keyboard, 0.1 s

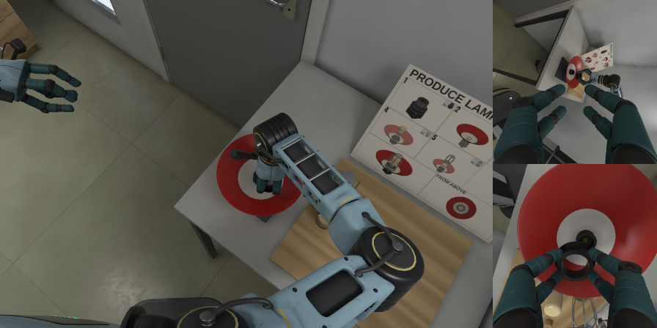R 52 849 331, -1 100 -1, 11 1 99, 34, tips 19 -24 131, 19 26 131, -19 25 131, -19 -25 131. L -368 646 436, 86 51 -2, 51 -86 0, 26, tips 18 21 131, 19 -21 131, -19 -21 131, -19 21 131. Base. Camera 981, 0 92 40, 100 1 0

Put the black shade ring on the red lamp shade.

R> a3 f3 w3 q1 x15 L> x1
